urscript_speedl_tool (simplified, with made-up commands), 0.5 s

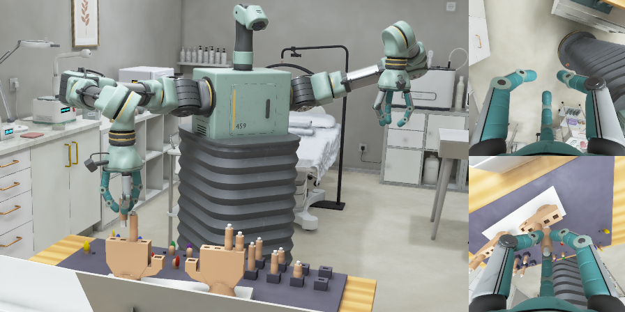R -242 427 1340, 1 100 1, -36 0 93, 12, tips 0 -14 145, 12 7 146, -12 7 146. L 462 265 1738, 0 100 0, -89 0 -46, 39, tips 0 27 147, 24 -14 147, -24 -14 147. Base. Camera 653, 1 22 98, 100 -4 0

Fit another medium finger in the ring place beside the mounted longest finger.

right: speedl(in_tool([-0.002, -0.001, 0.005, 0.00, 0.00, 0.00]), a=5)
right: rq_move(237)
right: set_thumb([0.000, 0.000, 0.000])
right: set_index([0.000, 0.000, 0.000])
right: set_middle([0.000, 0.000, 0.000])
left: speedl(in_tool([0.000, 0.000, 0.000, 0.00, 0.00, 0.00]), a=5)
left: rq_move(184)
left: set_thumb([0.000, 0.000, 0.000])
left: set_index([0.000, 0.000, 0.000])
left: set_middle([0.000, 0.000, 0.000])
set_base([0.000, 0.000, 0.000])
